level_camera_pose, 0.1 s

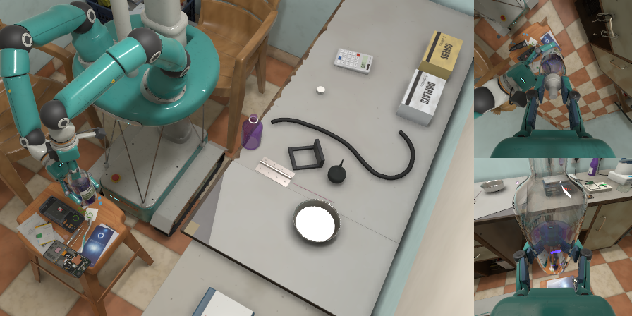R -385 1295 722, 73 34 -59, -64 2 -77, 58. L -396 1169 726, -3 100 -4, 40 -2 -92, 28. Camera 1403, 4 83 56, 100 -5 0
R404824430573534441436502423058 L401792432497600496540498408028

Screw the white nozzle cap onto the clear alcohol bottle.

R404824431573534440437500423048 L401793432499600499540500408016
